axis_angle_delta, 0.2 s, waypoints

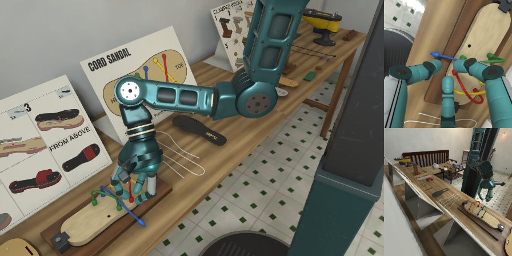R 288 253 116, 15 26 -96, 97 -24 8, 20, tips 0 -19 152, 16 9 152, -16 9 152. Base. Camera -73 564 669, 42 -67 -62, -85 -52 -1

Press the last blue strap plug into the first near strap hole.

position: -0.2 0.3 -5.0; rotation: -0.79 0.57 0.22 16.8; gripper: 2.1; thumb: 0.0 -0.1 0.0; index: 0.0 0.0 0.0; middle: 0.0 0.0 0.0
base: 0.0 0.0 0.0
